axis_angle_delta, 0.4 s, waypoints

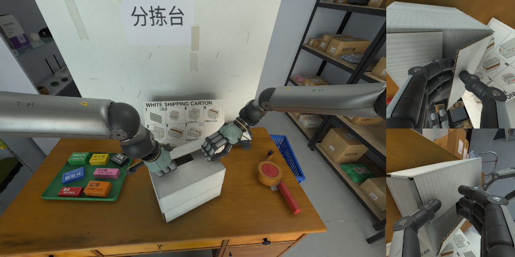R 536 -165 226, -23 73 -64, -11 64 76, 30, tips 0 -25 144, 23 21 146, 0 22 147, -23 22 147. L 529 5 229, 39 -22 -89, 90 28 33, 9, tips 0 24 144, 23 -2 145, 0 -3 145, -23 -5 145. Base. Head -11 40. Camera 136 -17 718, 75 -15 -65, -19 -98 0

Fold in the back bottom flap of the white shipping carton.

right position: 0.0 0.1 -0.6; rotation: 0.92 0.32 0.22 0.4; gripper: 4.6; thumb: 0.0 -1.7 0.3; index: 0.0 0.0 0.0; middle: 0.0 0.1 -0.1; ring: 0.0 0.0 0.0
left position: -0.6 -0.2 -1.2; rotation: -0.29 0.96 -0.02 21.6; gripper: 3.2; thumb: 0.0 0.6 0.0; index: 0.0 -1.7 0.2; middle: 0.0 -1.8 0.1; ring: 0.0 -1.5 0.2
base: 0.0 0.0 0.0
